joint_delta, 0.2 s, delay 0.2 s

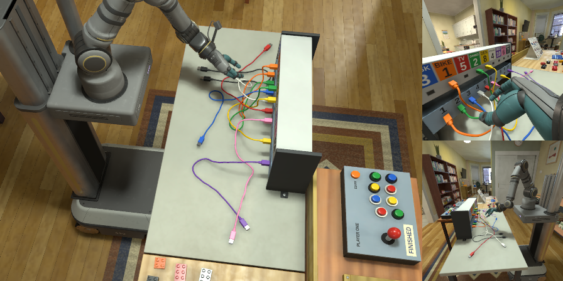R joints -21 30 14 129 72 -56 36, 478 123 157, 73 25 -64, 33 -94 1, 17, tips 13 19 105, 13 60 105, 5 36 63. Torso joints 583. Base. Camera 491 -824 1262, -6 51 -86, 99 12 0

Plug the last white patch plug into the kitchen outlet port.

R467505529512307556528499t500500500i500499500m500500500 B500500500
